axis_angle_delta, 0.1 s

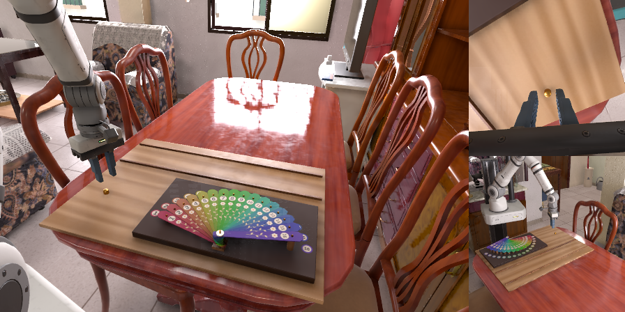R 433 332 87, 0 0 -100, -99 12 0, 26. Base. Camera 76 -258 513, 75 43 -51, 51 -86 3

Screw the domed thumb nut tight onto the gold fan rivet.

position: 0.1 2.1 -1.6; rotation: 0.00 0.01 1.00 4.4
base: 0.0 0.0 0.0
